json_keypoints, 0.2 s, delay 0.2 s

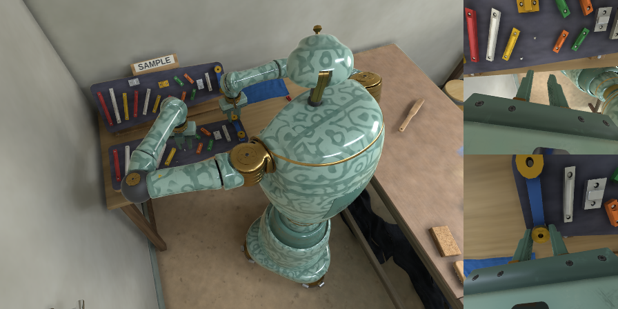R 443 43 94, 0 0 -100, 19 98 0, 30. L 389 310 172, 0 0 -100, -57 -82 0, 27. Base. Camera -284 503 1120, 47 -28 -84, -57 -82 -5
{"right": {"points": [443.2, 42.7, 214.0, 437.9, 17.9, 94.0, 447.7, 67.3, 94.0]}, "left": {"points": [388.7, 310.1, 292.1, 375.0, 290.3, 172.2, 402.0, 329.1, 172.0]}, "base": [0.0, 0.0, 0.000]}

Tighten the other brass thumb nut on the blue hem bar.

{"right": {"points": [441.5, 42.9, 213.4, 432.2, 38.4, 93.5, 450.0, 47.6, 93.4]}, "left": {"points": [388.6, 310.3, 292.0, 374.9, 290.5, 172.1, 401.9, 329.3, 172.0]}, "base": [0.0, -0.1, 0.000]}
